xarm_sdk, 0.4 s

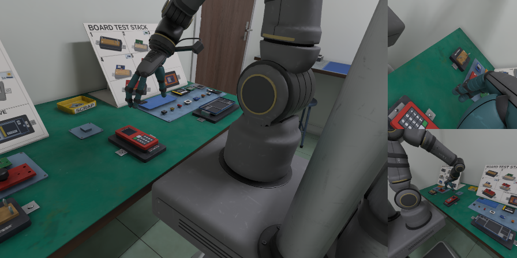R 337 33 137, 1 0 -100, -1 100 0, 81, tips 13 -11 103, 18 89 104, 3 90 105. Base. Camera -38 381 341, 49 -72 -49, -80 -60 9
arm.set_servo_cartesian([337.5, 33.1, 137.5, -180.0, 0.4, -179.4])
arm.set_gripper_position(850)
arm.move_thumb(12.7, -10.8, 103.1)
arm.move_index(17.7, 89.3, 104.2)
arm.move_middle(2.9, 89.6, 105.1)
base.move(0.0, 0.0, 0.0)

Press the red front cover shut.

arm.set_servo_cartesian([333.2, 29.0, 144.8, -180.0, 0.0, -179.3])
arm.set_gripper_position(847)
arm.move_thumb(12.7, -11.3, 102.5)
arm.move_index(17.7, 89.2, 104.2)
arm.move_middle(3.0, 89.9, 105.0)
base.move(0.1, 0.0, 0.0)
